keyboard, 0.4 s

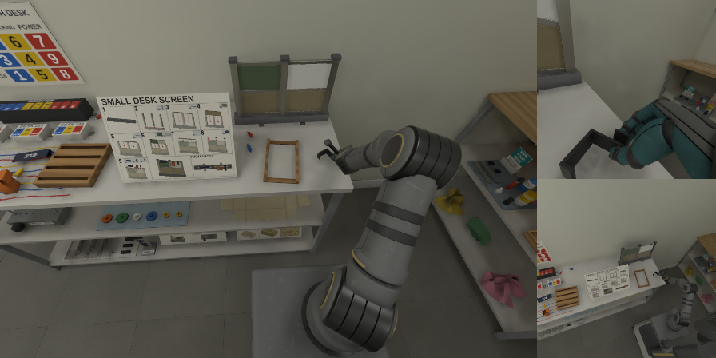R 261 659 596, -31 82 48, 84 0 55, 15, tips 13 24 105, 17 51 105, 3 52 106. Base. Camera 694, 0 81 59, 100 0 0

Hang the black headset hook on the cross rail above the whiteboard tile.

> d22 r80 s11 q9 l9 x15
